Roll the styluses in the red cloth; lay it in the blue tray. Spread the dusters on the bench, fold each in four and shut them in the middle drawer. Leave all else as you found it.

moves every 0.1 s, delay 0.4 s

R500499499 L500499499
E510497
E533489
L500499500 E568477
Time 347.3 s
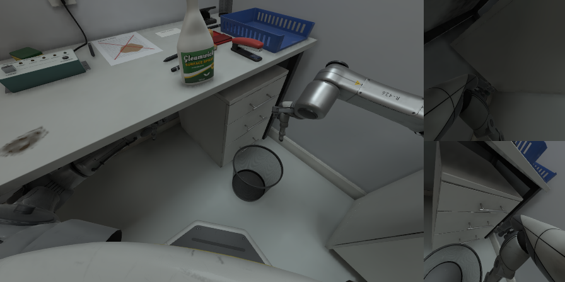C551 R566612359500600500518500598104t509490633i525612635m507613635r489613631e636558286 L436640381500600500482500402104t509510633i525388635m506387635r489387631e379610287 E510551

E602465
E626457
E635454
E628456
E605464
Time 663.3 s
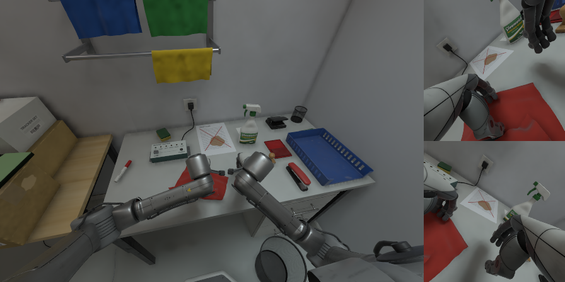C543 R533648357500600507501493600039t514523634i524579635m506579635r489580631e587640273 L492659358500600495498495400053t513483634i525414635m507414635r489415632e417621287 E489543

R491502506499498500500t500505500i500497500m500498500 L477495508501501500500t501496500i500504500m500504500
R492501506499498500500t501512498i500493499m500497499r500499500 L477495508501501500500
R492501506499498500500t500501500i500499500m500499500 L478496508t499500500i499500500m500500501
R492502505498498500500t499496500 L478496508501501500500t500495499i499503500m500502500
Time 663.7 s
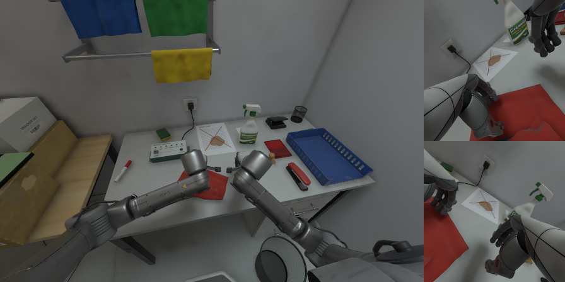C543 R531648359500600506499494600038t514524634i524578635m506578635r489578631e586640274 L488656360500600496497496400043t514480634i525421635m507421635r489419632e414619288 E489543

R491502506i500503501 L478495508t500499500i500500501m500501500
R492501506499499500500 L478495507501501500500t500498500i500501500
R492501506499498500500 L478495508t500501501i501499500m500499500r500499500
R492501506499498500500 L478495508501501500500
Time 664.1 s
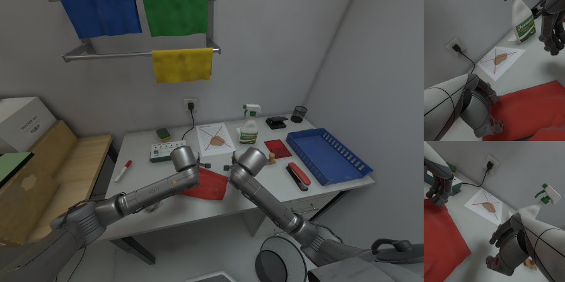C543 R528650362500600503497497600029t515530633i525574635m506576635r489577631e585639278 L479654364500600497496497400038t514477634i525423635m507422636r489423632e407616288 E489543

R493501505499499500500 L481495507
R496500503499499500500 L489497503501500500500
R499499500
hold
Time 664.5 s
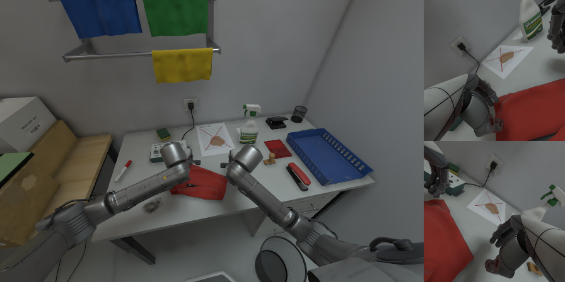C543 R525651364500600501494499600035t514525634i525576636m506576635r489577631e582639281 L470653368500600498494498400036t514475634i525424635m506423635r489423632e401614286 E489543

L500499499
R501499499500501500500 L501500497t500502500i500498500m500498500r500498500
R503498498500502500500 L506501490500502500500t499505500i500494500m500495500r500495500e499500499
R504498497500504500500 L511501483500504500500t499508500i500491500m500492500r500492500
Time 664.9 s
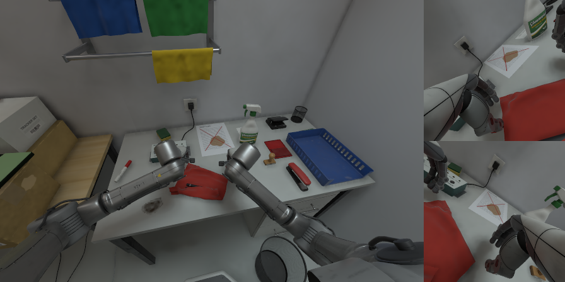C543 R524651366500600500493500600035t514525634i525576636m506576635r489577631e581638283 L466652369500600499494499400036t514476634i525423635m507423635r489422632e398613286 E489543

R506497496500504500500e502500500 L513501480501504500500t498510500i500490500m500490500r500490499
R506497496500504500500e502500500 L514502480501504500500t498511499i500490500m500489500r500489499
R506498497500504500500e501500499 L514503480500504500500
R505498497500504500500 L513503480500504500500r500496500
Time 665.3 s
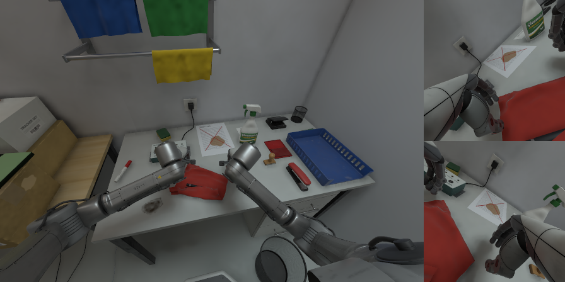C543 R525651365500600500495500600035t514525634i525576636m506576635r489577631e581638283 L467652367500600499492499400043t514479634i525419635m507420635r489419632e398613285 E489543

R505498497500504500500 L513502480500504500500
R506497497500504500500 L513501480500504500500
R506497497500505500500 L513502480500504500500
R506497497500505499500 L513503480500503500500
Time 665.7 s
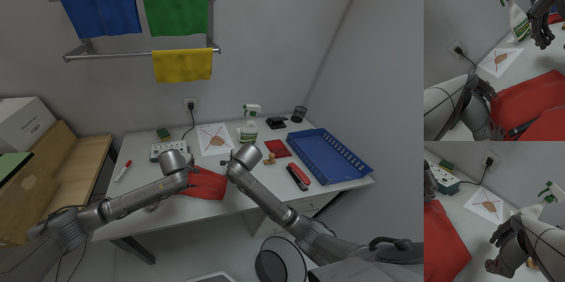C543 R527650364500600500501500600035t514525634i525576636m506576635r489577631e581638282 L473653359499600500487500401066t512490634i525408635m507408635r489407631e398615283 E489543

R505497497500504499500 L513502480500503500500
R505497497501504500500 L513502480500504499500e501503497
R505497497501504500500 L513502480500504499500
R505498497500504500500 L511502482500504500500
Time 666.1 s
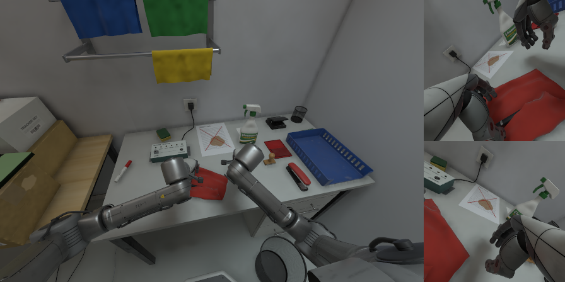C543 R529649363499600500507500600035t514525634i525576636m506576635r489577631e581639281 L478654351499600500481500402067t512491634i525408635m507407635r489406631e399618280 E489543

L507505488
L503507496
R500499499 L500509499
L499509499
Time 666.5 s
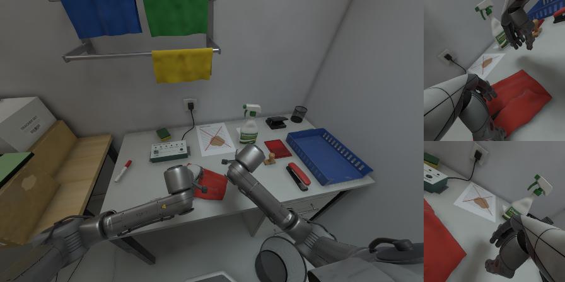C543 R531649363500600501513499599035t514525634i525576636m506576635r489577631e581639280 L484655343500600501477501403067t512491634i525408635m507407635r489406631e400620278 E489543

L499509498
L500508498
L500508499
L500508499
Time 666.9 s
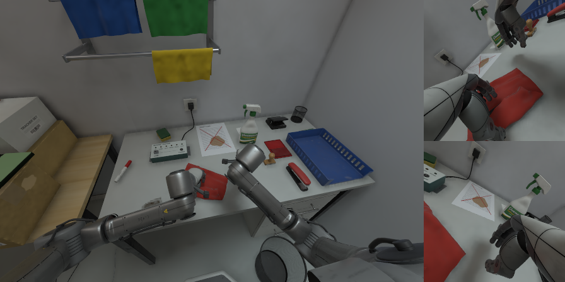C543 R532649362500600500514500599035t514525634i525576636m506576635r489577631e581640279 L485659342500600500475500403067t512491634i525408635m507407635r489406631e400622277 E489543

L500509499
L500507499
L499504499
hold
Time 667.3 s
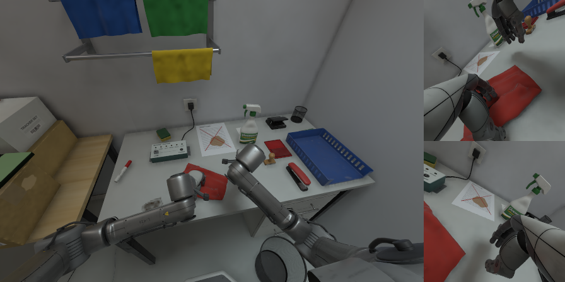C543 R532648362500600500514500599035t514525634i525576636m506576635r489577631e581640280 L485662342500600500475500403067t512491634i525408635m507407635r489406631e401623275 E489543

hold
hold
L500499500t501496500i500503500m500503500r500503500
L500499501t501492501i500506500m500506500r500506500
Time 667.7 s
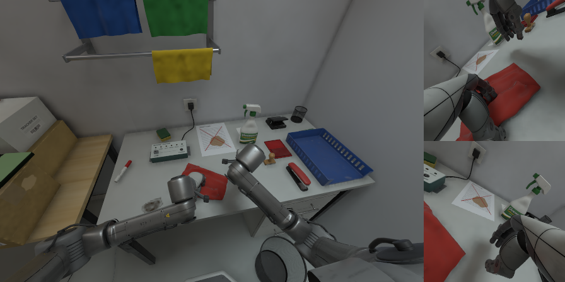C543 R532648362500600500514500599035t514525634i525576636m506576635r489577631e581640280 L485665341500600500475500403067t512491634i525408635m507407635r489406631e401624274 E489543

L501499502499500500500t502489501i500509500m500509500r500509500
Lt502489500i500510500m500510500r500510500
L501499501t502490500i500511500m500511500r500511500
L500499501t500499500i500504500m500504500r500507500
L500499502499500500500t500494499i499504499m500502499r500505500
L500500502t501486498i499507499m500504499r500501500
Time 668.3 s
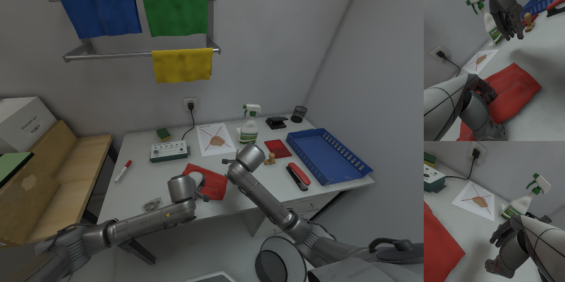C543 R532648362500600500514500599035t514525634i525576636m506576635r489577631e581640280 L485665342500600500475500403054t513484634i525414635m507413635r489412631e401624274 E489543

L500500502t502482497i499509499m500505499r500502500
L500500501499500501500t501483497
L500500501t501483497i499509498
L501501502t501483497
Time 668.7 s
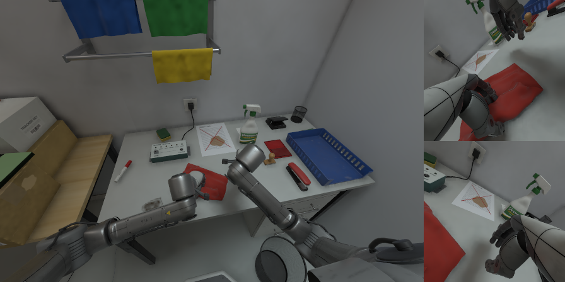C543 R532648363500600500514500599035t514525634i525576636m506576635r489577631e581640280 L485665343500600499475499403046t513482634i525420636m507419636r489421631e402624275 E489543

Lt501485498
L500501500t501491499i500504499m500502499
Lt501491499
Lt501491499
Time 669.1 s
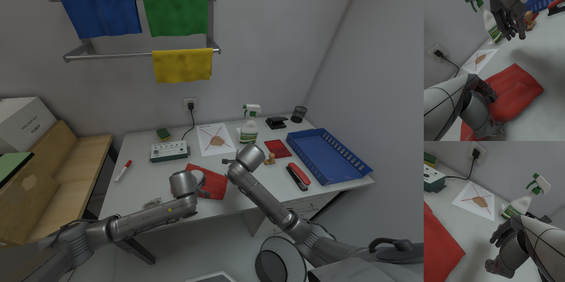C543 R532648363500600500514500599035t514525634i525576636m506576635r489577631e581640280 L485665344499600497475497403043t514479634i525421636m507420636r489422632e402623277 E489543

hold
hold
hold
hold
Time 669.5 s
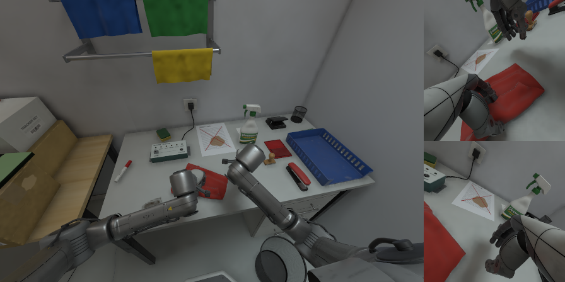C543 R532649363500600500514500599035t514525634i525576636m506576635r489577631e581640280 L485665344499600497475497403043t514480634i525421635m507420635r489422631e403623277 E489543

hold
hold
hold
hold
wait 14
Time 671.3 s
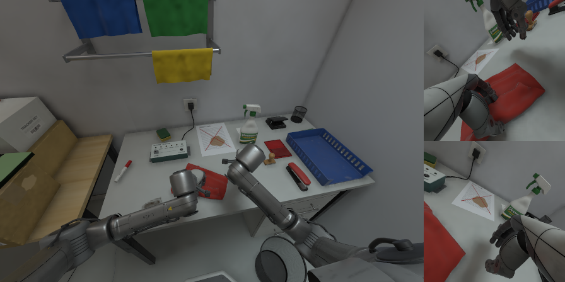C543 R532648363500600500514500599035t514525634i525576636m506576635r489577631e581640280 L485665344499600497475497403043t514480634i525421635m507420635r489422631e403623277 E489543

hold
hold
hold
hold
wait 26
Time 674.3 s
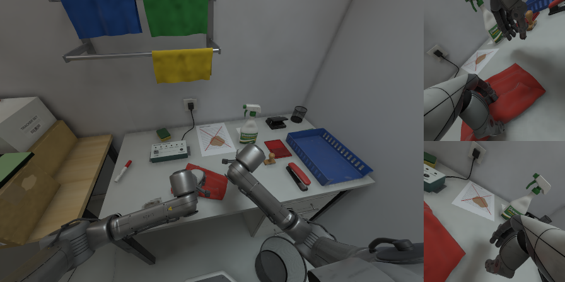C543 R532648363500600500514500599035t514525634i525576636m506576635r489577631e581640280 L485665344499600497475497403043t514480634i525421635m507420635r489422631e403623277 E489543

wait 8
L500500498
L500499498
L500499499t501491499
L500498499t501491499
L500497499t501491499
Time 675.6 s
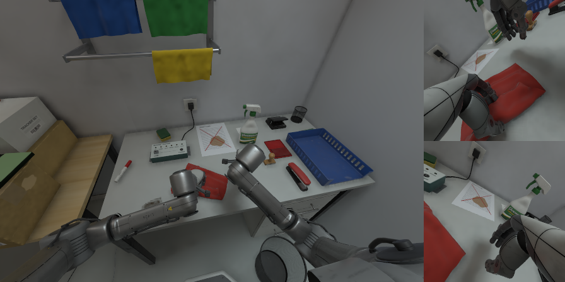C543 R532648363500600500514500599035t514525634i525576636m506576635r489577631e581640280 L485665344499600497475497403043t514480634i525421635m507420635r489422631e403623277 E489543

L500497499t501491499
L500498499t501492499r500501500
L500498499
hold
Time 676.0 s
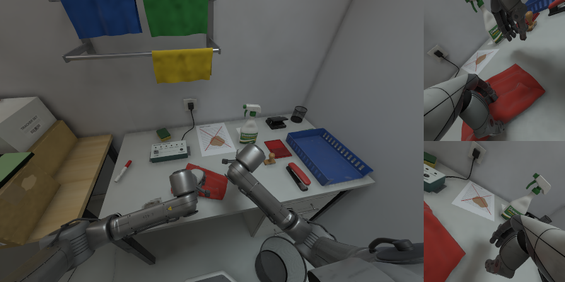C543 R532648362500600500514500599035t514525634i525576636m506576635r489577631e581640280 L485664344499600497475497403042t514479634i525421635m507420635r489423631e403623277 E489543

L500499499t500494499i499504500m500503500r500501500
Lt500495499i499505500
Lt500495499
Lt500495499r500501500
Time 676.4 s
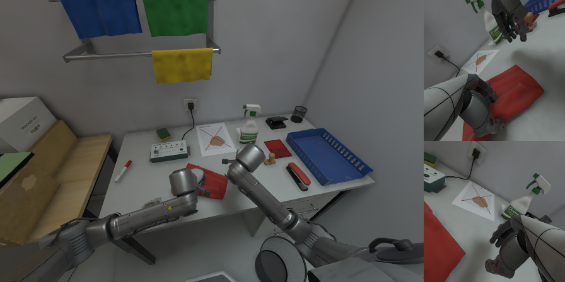C543 R532648362500600500514500599035t514525634i525576636m506576635r489577631e581640280 L485663344499600497475497403037t514475634i525422635m507421635r489423631e402623277 E489543

Lt500495499i500505499m500503499
Lt500495499
Lt500495499r500501500
Lt500495499
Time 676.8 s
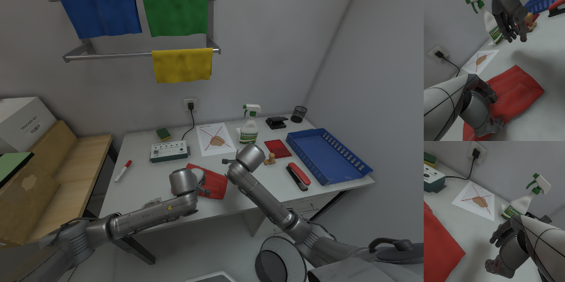C543 R532648362500600500514500599035t514525634i525576636m506576635r489577631e581640280 L485663344499600497475497403035t515474634i525423635m507422635r489424631e403623278 E489543

Lt500497500
Lt500497500r500501500
Lt500498500i500503500m500501501
Lt500497500
